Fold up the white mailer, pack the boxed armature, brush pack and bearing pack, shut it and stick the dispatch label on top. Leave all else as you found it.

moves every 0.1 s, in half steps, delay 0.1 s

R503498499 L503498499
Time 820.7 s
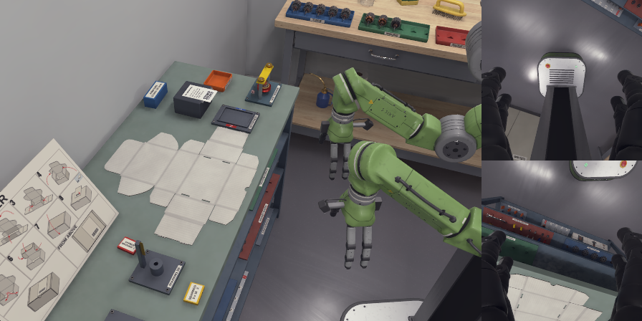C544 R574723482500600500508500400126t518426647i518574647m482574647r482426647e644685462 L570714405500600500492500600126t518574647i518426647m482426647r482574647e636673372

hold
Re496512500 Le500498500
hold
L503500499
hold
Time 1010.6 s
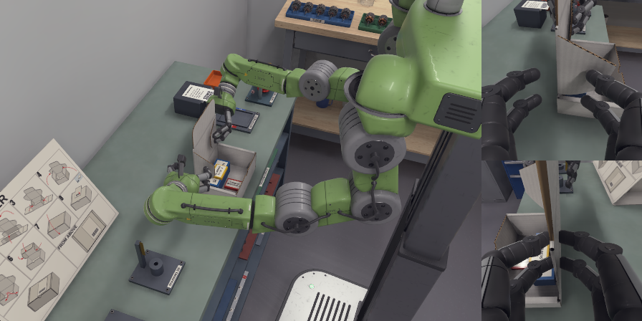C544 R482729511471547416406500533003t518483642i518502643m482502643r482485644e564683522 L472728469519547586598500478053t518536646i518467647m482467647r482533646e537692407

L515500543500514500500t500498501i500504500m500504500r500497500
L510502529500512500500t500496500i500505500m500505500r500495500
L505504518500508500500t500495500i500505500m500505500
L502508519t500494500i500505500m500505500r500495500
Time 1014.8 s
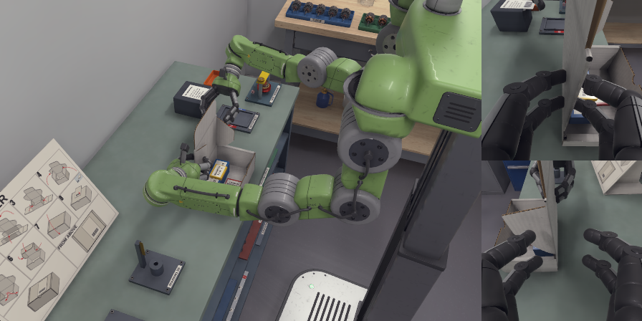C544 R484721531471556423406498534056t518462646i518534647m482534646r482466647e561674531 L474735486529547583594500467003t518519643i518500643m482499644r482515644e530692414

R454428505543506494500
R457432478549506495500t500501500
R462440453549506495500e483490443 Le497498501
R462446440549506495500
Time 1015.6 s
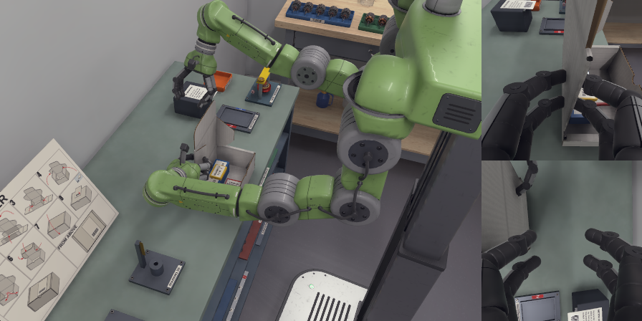C544 R467700520472592473408483535056t518463647i518536647m482536646r482464647e554667513 L474735486529547583594500467003t518519643i518500643m482499644r482515644e529692414

R486488449533504496500
R486490451530504497500
R487494454528502498500
R490496460522502500500
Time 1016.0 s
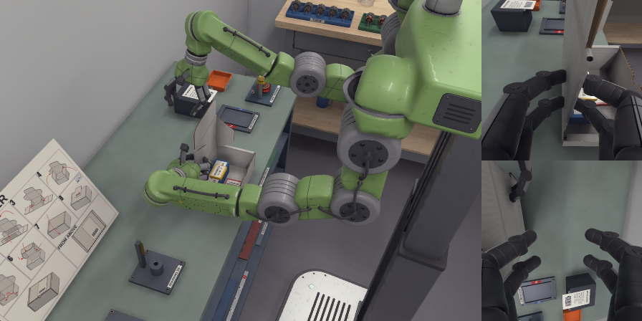C544 R463698509475597498409477533056t518463647i518536647m482536646r482464647e551665502 L474735486529547583594500467003t518519643i518500643m482499644r482515644e529692414

R496498476513502500500
hold
hold
hold
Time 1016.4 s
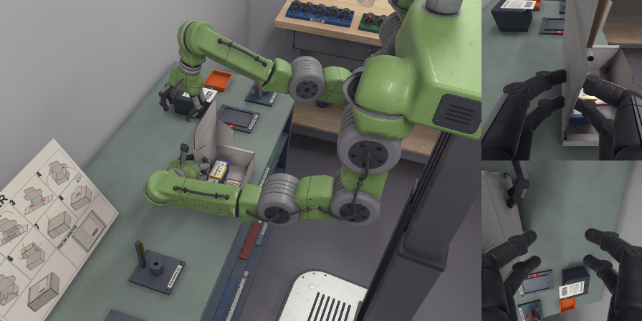C544 R462697504476597509409474532056t518463647i518536647m482536646r482464647e549665496 L474735486529547583594500467003t518519643i518500643m482499644r482515644e530692414

hold
hold
R505500503 Li500532474m500533473
hold
hold
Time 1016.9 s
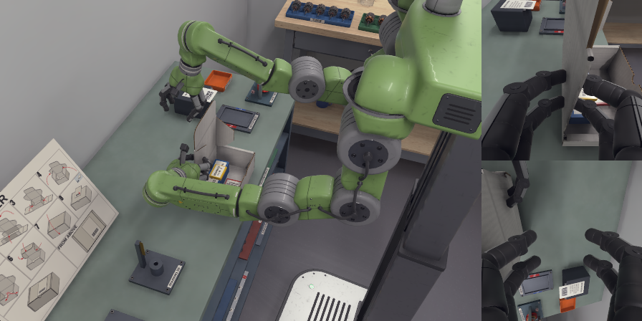C544 R462698504476597509409474532056t518463647i518536647m482536646r482464647e549665496 L474735486529547583594500467003t518519643i518500643m482499644r482515644e530692414

R510496498
R535492486500498500500
R562488472498496499500t500501500i500499500m500499500r500501500
R568496473498498495500i500499500
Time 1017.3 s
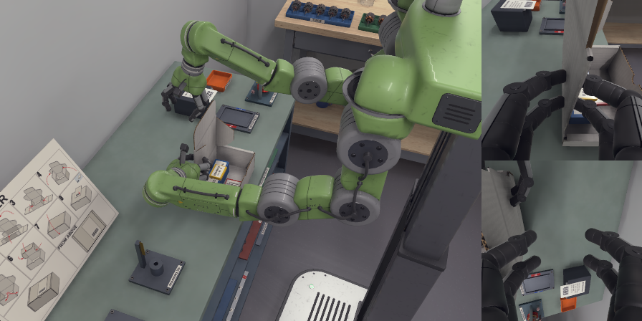C544 R465697503475597509409474531056t518463647i518536647m482536646r482464647e552666496 L474735486529547583594500467003t518519643i518500643m482499644r482515644e530692414

R559506479496500489500i500499500e529504496 Lt500480491i500531476m500533474
R550518484496500485500i500501500r500498500e521502499 L502498501501498503500i500529477
R547526485494500484500i500501500r500496500e519500498 L502498501504498506500e510506498
R546536487495500482500r500494500e516502499 L503496499505498509500t501476490i500526479
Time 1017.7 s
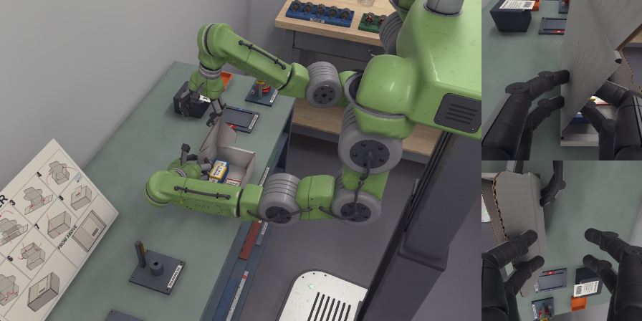C544 R479699498482598506407481531055t518464647i518535647m482535646r482469646e562668494 L474735486528547584594503467003t518522644i518503642m482498644r482515644e531692414

R542542487493500481500r500493500 L505496498502498510500
R534546489494500480500r500493501 L505496498502498510500
R526552492493500477500 L505496498505498509500
R515552496493500477500t500496501r500495501 L503496499505498509500
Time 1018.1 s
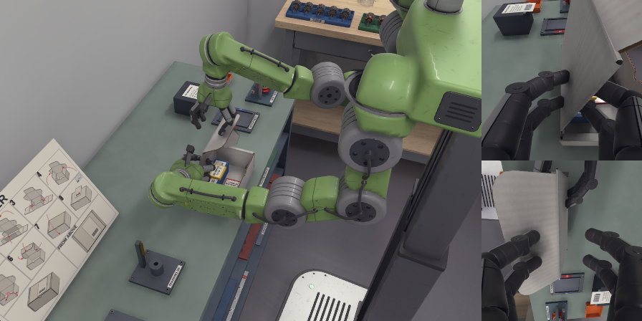C544 R487707495496600502405496531052t518467646i518536647m482535646r482465646e562667494 L475735485524547585594511467003t518522644i518502642m482498644r482515644e535694413

R510550498492500479500t500499501i500498500m500498500r500499501 L503496499505498509500
R509542500493500486500t500505499i500494499m500494499r500505499 L504496500503500508500
R506532501497500492500t500512498i500485498m500486498r500514498 L504496500503500508500
R506522501t500522494i500471492m500472492r500530492
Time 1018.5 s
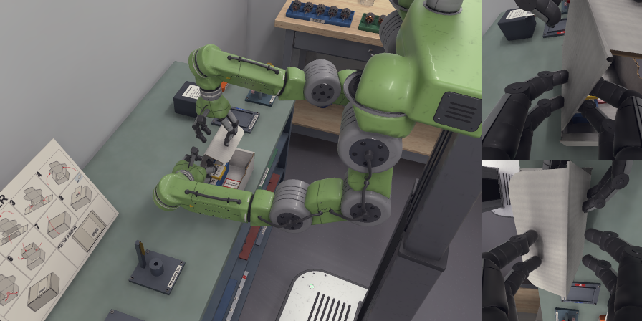C544 R489717494510599497405511531048t518468646i518532646m482532646r482467646e558667495 L476735485521546586593519467003t518520644i518501643m482498644r482515644e537695412

R506512501498500499500t500516495i500477493m500478493r500524493 Lt500479490i500529477
Rt500510498i500485496m500486496r500516496
R504504500500500500500t500501501i500494499m500495500r500507499
Rt500498502i500498500m500499501r500503500
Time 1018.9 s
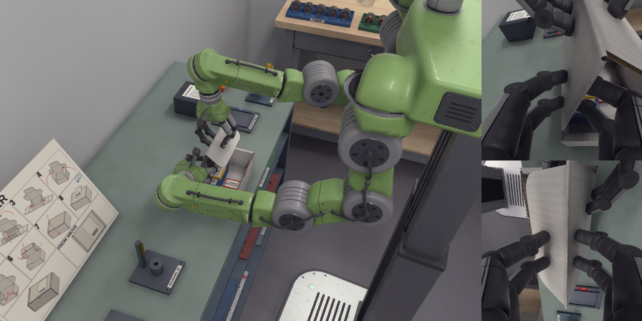C544 R489719494512599496406513531026t518480644i518522645m482521644r482477644e558667495 L476735485520546586592520467003t518520644i518501643m482498644r482515644e538695412

Ri500497500m500498500r500504500
Rr500503500
hold
Li499528478
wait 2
L502494501
L503492499t501483493i499522485m499527481r499471484
L505490498499498502500t500494498i500508496m500510495r500489496
Rt500501500m500498500 L506488496501498503500t500501500i500499500m500500501r500500501
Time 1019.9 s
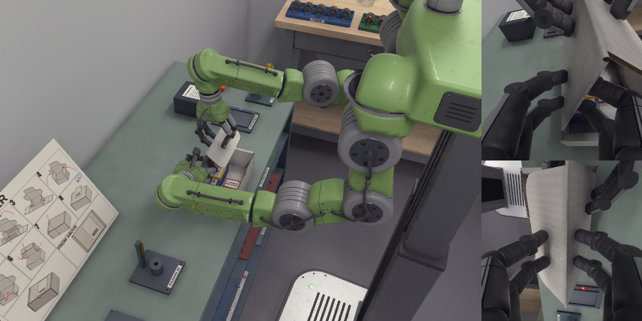C544 R489718494512599496406513531028t518477645i518522645m482522645r482476645e558667495 L476735485520546586592521467004t518520644i518501643m482498644r482515644e539696412

Ri500498499m500499500 L508488493503498504500t500501500m500499500r500501500
Rr500505499 L509492486504500506500i500501499m500501499r500499499
R502504501 L507500481502500505500i500501499m500501499r500499499
L501504474502500505500t500503500i500498499m500498499r500503499
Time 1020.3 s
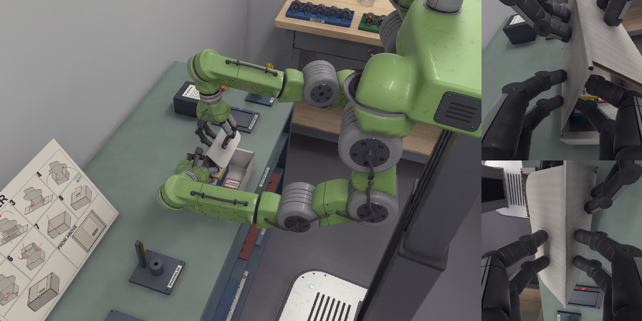C544 R490719494512599496406513531029t518477646i518522645m482521645r482476645e558667495 L477733483518545587592525469008t518522644i518498644m482495645r482517645e541696411

L493502459t500513502i500484501m500485500r500512501
L487502447t500521502i500469501m500470500r500516502
L484498446501500498500t500520502i500468501m500471500
L486498451505500494500t500507501i500482501m500484501
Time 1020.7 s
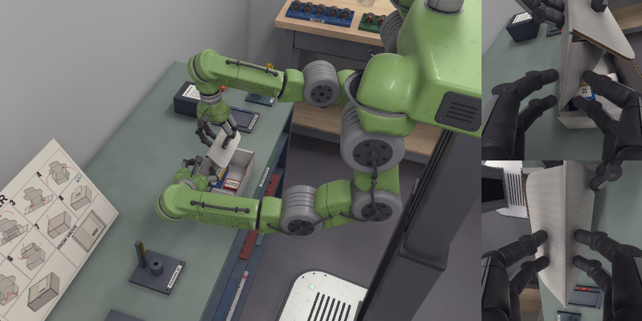C544 R490719494512599496406513531029t518477646i518522645m482521645r482476645e558667495 L475733475516545588591527469036t518535646i518483645m482481646r482526646e541696409

R502504501501502503500 L496502463521504475500t500497500i500495500m500496500r500503500
R504506502502502505500 L508506473538508454500t501493500i500502501m500501501
R504508500502500505500 L518506480542508449500t501494500
R507510499502500505500 L528508487538506456500t500495500
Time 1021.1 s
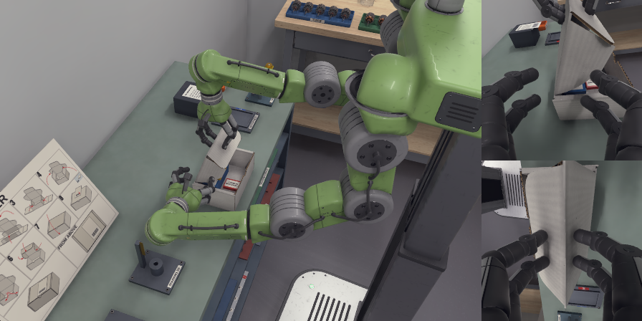C544 R490719494510599497406511531029t518477646i518522645m482521645r482476645e560669495 L475733466527522594595511470057t518539647i518466646m482466646r482533646e529694405

R510512498501500507500i500499500 L547518503524504474500t500496500
R512512499501500507500 L558526517
R512514499501500507500 L544528514
R512516499503500508500 L517524506
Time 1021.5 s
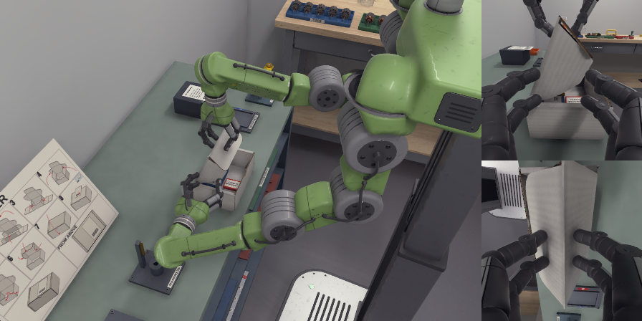C544 R492720493506600498405506531029t518476646i518522645m482521645r482476645e564672495 L485737467531503595595500469051t519534647i518467647m482466647r482533646e532697406

R512516497505500509500 L501520503
R512518497504500511500r500504499 L499516502
R517524497505500513500t500501500i500499500m500499500r500501500e539542496 Le497500501
R520528496506502516500t500501500r500501500e526530497 L504512500e504510500
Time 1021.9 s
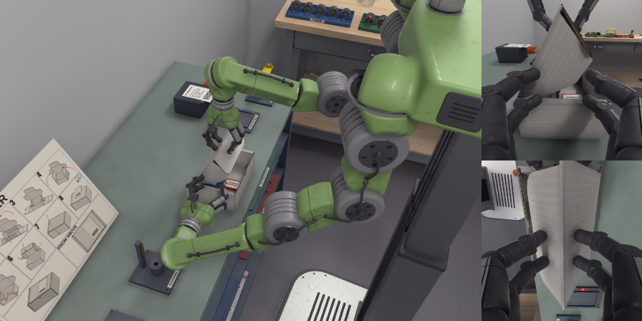C544 R494722493500600500405500531029t518476646i518522645m482521645r482476645e569675494 L485740467531503595595500469051t519534647i518467647m482467647r482536647e531698406

R522532495509502524500r500501500
R523530493511500532500 Lr500497500
R523530493511500534500
R520530496510500531500
